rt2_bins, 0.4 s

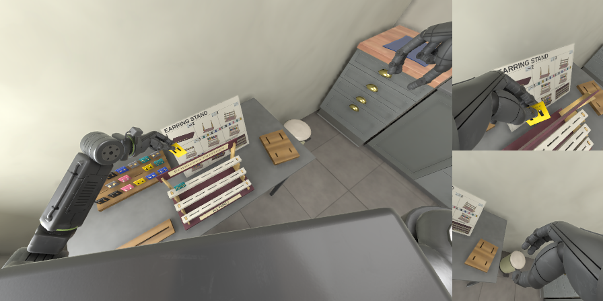R 360 -400 1371, 0 0 -100, 100 0 0, 36, tips 13 15 104, 20 63 105, 5 63 105, -9 34 56, -18 32 50. L 446 131 1094, -13 -73 -67, -95 -11 30, 0, tips 13 -34 105, 20 -44 106, 5 -46 105, -8 -35 49, -18 -34 44. Base. Camera 120 -10 1575, 51 -7 -86, -14 -99 0

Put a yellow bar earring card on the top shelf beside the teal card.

0 128 127 128 128 128 128 141 128 128 128 128 128 128 128 128 128 128 128 128 128 128 128 101 108 123 167 95 150 255 128 128 128 128 128 128 128 128 128 128 128 128 128 128 128 128 128 128
